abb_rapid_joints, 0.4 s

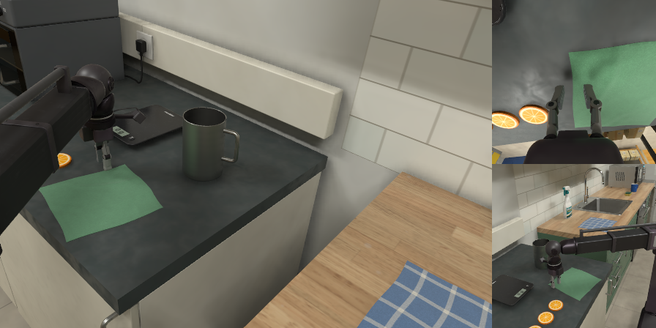R joints 52 153 145 0 -90 50, 532 -610 888, -1 0 -100, -98 20 1, 29. Torso joints 583. Camera -189 -206 1398, 51 -68 -53, -76 -65 9
MoveAbsJ [51.6,153.1,145.1,-0.3,-90.2,50.0], vmax, fine, tool0;
g_MoveTo 29.1;
Set_torso [583.0];

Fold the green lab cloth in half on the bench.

Set_torso [574.3];
